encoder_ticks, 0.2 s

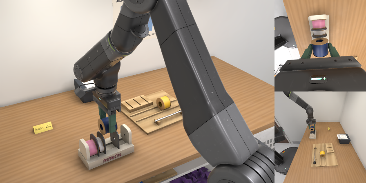R joints 19 45 85 0 50 -78, 527 -232 126, 0 0 -100, 85 -52 0, 55. Torso joints 481. Camera 60 507 737, 38 -79 -49, -90 -44 1
2268,2563,3010,2050,2616,1161,55,481

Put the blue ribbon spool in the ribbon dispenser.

2267,2580,3013,2050,2595,1162,45,481
